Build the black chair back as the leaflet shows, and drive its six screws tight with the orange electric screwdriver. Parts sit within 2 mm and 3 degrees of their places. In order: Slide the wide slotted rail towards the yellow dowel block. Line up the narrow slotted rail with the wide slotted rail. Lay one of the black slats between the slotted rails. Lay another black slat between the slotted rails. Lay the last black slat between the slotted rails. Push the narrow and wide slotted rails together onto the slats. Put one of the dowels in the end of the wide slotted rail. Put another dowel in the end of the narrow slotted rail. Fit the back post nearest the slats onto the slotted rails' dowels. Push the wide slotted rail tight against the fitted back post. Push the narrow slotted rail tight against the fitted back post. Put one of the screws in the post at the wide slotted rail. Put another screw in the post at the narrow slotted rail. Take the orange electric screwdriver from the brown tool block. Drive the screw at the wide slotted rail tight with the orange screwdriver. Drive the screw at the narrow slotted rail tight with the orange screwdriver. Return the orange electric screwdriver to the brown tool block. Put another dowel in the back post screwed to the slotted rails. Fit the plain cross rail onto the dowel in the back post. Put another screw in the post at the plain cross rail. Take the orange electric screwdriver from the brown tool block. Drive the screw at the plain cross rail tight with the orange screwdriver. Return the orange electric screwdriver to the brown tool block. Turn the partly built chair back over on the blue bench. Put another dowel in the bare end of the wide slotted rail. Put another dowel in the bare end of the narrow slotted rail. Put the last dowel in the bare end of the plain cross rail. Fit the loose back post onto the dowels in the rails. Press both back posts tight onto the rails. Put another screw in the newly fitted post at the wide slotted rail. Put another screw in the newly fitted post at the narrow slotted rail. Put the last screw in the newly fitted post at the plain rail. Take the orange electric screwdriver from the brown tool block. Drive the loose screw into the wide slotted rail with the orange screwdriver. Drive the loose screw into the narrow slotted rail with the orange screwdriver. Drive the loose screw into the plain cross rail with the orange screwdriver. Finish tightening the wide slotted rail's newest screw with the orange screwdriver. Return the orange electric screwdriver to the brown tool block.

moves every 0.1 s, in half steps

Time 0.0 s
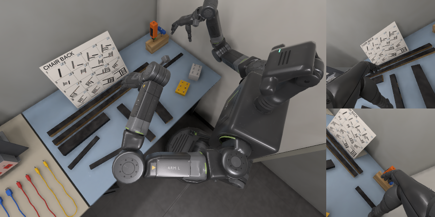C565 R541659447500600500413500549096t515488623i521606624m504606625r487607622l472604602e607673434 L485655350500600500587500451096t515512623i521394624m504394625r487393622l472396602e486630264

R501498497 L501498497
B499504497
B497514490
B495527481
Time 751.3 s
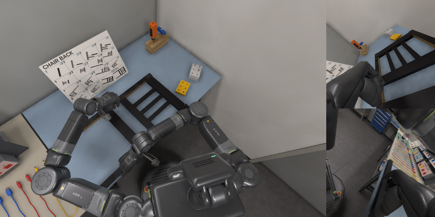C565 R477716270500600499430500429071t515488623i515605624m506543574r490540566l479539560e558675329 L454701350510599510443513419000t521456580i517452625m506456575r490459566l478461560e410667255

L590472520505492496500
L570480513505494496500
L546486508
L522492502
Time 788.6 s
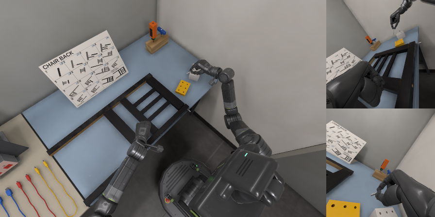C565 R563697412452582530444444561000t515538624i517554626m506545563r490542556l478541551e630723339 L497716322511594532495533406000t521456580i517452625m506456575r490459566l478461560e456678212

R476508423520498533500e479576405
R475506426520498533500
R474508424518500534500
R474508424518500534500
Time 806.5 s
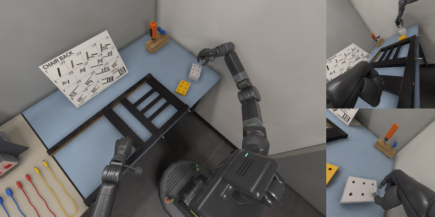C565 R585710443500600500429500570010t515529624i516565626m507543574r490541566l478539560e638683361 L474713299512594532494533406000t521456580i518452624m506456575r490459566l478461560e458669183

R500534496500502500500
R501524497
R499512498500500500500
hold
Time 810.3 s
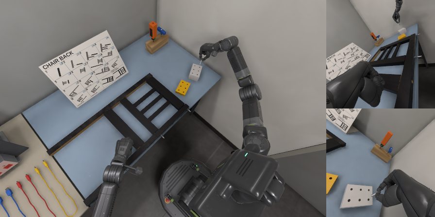C565 R582695441495600501431496572000t515536624i517553626m507545563r490542556l478542551e638678362 L475716299512594532494533406000t521456580i518452624m506456575r490459566l478461560e458670183

R428462460506518530500
R423468457507520534500
R424468455505520535500
R424468455505520535500
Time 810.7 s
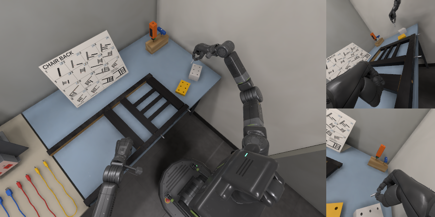C565 R566687433474596508445478580000t515536624i517553626m507545563r490542556l478542551e641682360 L474716299512594532494533406000t521456580i518452624m506456575r490459566l478461560e458670183

R422468456505520535500
R422468456505518535500e490522497
R422468456505518535500
R420472455505520535500
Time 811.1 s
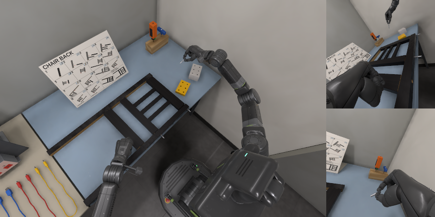C565 R548681425453587517463463585000t515536624i517553626m507545563r490542556l478542551e639687360 L474716299512594532494533406000t521456580i518452624m506456575r490459566l478461560e458670183

R420470455505520535500
R422470456504520533500
R422470456506520532500
R420470455507520534500
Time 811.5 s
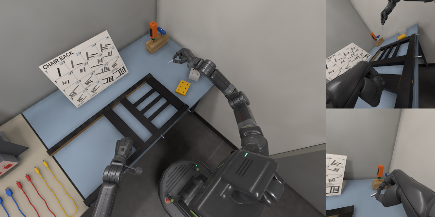C565 R531675416437572529486453587000t515536624i517553626m507545563r490542556l478542551e627696359 L474716299512594532494533406000t521456580i518452624m506456575r490459566l478461560e458670183

R420472455507520534500
R421474454507520534500
R424478444508520531500e408542470
R426488428514518529500e412544462
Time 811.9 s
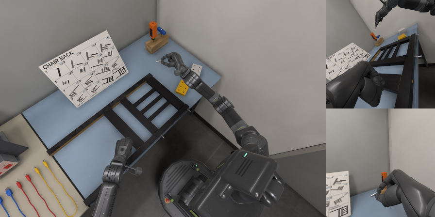C565 R515669409428556540508449586000t515536624i517553626m507545563r490542556l478542551e607706355 L474716299512594532494533406000t521456580i518452624m506456575r490459566l478461560e458670183

R439498412519516525500e430548455
R458516400521510515500
R480528396524506506500
R495542396525502499500
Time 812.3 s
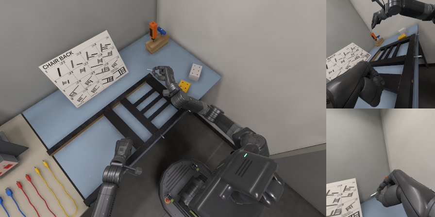C565 R503671388425538554524439575000t515536624i517553626m507545563r490542556l478542551e597716345 L474716298512594532494533406000t521456580i518452624m506456575r490459566l478461560e458670183

R506546396527500493500e519546462
R509548398527500492500e523538467
R510550399526500490500e523536467
R509550398526498490500e520536464
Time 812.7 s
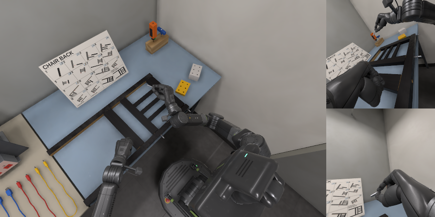C565 R504681366427531561520424562000t515536624i517553626m507545563r490542556l478542551e601725337 L474716298512594532494533406000t521456580i518452624m506456575r490459566l478461560e458670183

R509550398526498490500e519534462
R510548399524500490500e516530464
R511550399524500490500e513528463
R511550397526498490500e513528463
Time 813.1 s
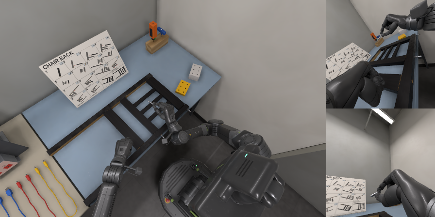C565 R505691344429524566514413548000t515536624i517553626m507545563r490542556l478542551e604732329 L474716298512594532494533406000t521456580i518452624m506456575r490459566l478461560e458670183

R510550399526498490500e511524463
R508550400526500490500e507522463
R508552400527500492500e504520462
R510552399526498490500e503520460
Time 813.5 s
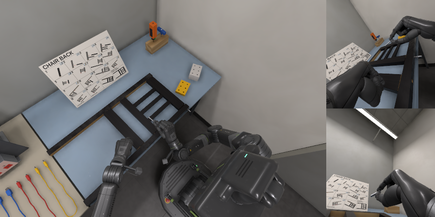C565 R507701323429516569509405531000t515536624i517553626m507545563r490542556l478542551e605737321 L474716298512594532494533406000t521456580i518452624m506456575r490459566l478461560e458670183

R510552399526498490500e502518461
R510550399526500490500e498516458
R508548400524500490500e494514457
R510550401524498490500
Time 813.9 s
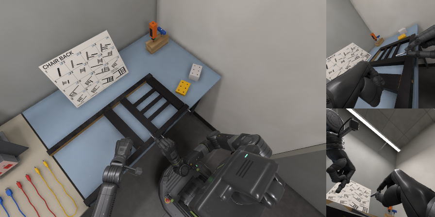C565 R508711301430508571502401513000t515536624i517553626m507545563r490542556l478542551e605741312 L474716298512594532494533406000t521456580i518452624m506456575r490459566l478461560e458670183

R509548404525498492500
R508546411523498493500
R503544432519500493500
R497544467511500496500
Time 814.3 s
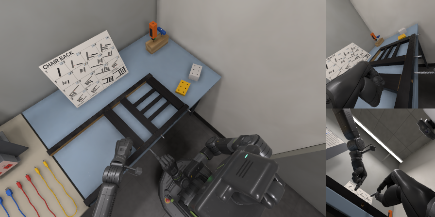C565 R509721283430501571496400497000t515536624i517553626m507545563r490542556l478542551e603743303 L474716298512594532494533406000t521456580i518452624m506456575r490459566l478461560e458670183

R491540493
R488536507
R491524510
hold
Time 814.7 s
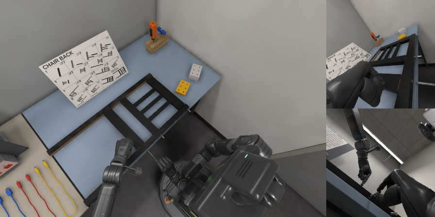C565 R507728282430499571495400495000t515536624i517553626m507545563r490542556l478542551e602743301 L474716298512594532494533406000t521456580i518452624m506456575r490459566l478461560e458670183

hold
hold
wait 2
R503500503 L503498503
hold
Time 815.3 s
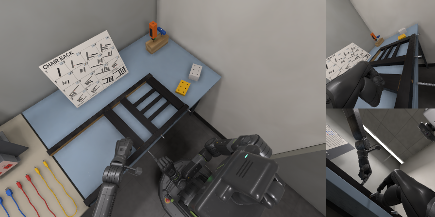C565 R507729283430500571495400495000t515536624i517553626m507545563r490542556l478542551e602743301 L474716298512594532494533406000t521456580i518452624m506456575r490459566l478461560e458670184

hold
hold
R500498504503498501500 L503516501
R498496507504496505500 L503534501
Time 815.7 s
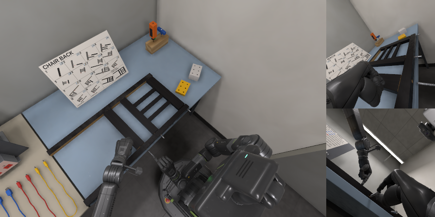C565 R507729283429500571495400495000t515536624i517553626m507545563r490542556l478542551e602743302 L474716299512594532494533406000t521456580i518452624m506456575r490459566l478461560e458670184

R497496510504496505500 L503536501
R497496508504498505500 L503524501
R500498504 L502520499
L502518499
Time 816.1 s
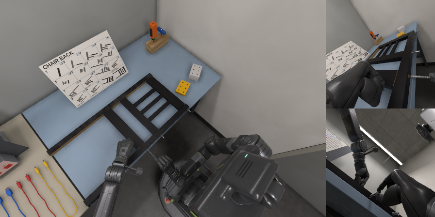C565 R506728284428495569499400491000t515536624i517553626m507545563r490542556l478542551e601742304 L475723299512594533494533406000t521456580i518453624m506456575r490459566l478461560e458673184

L501516497
Li499499500
hold
hold
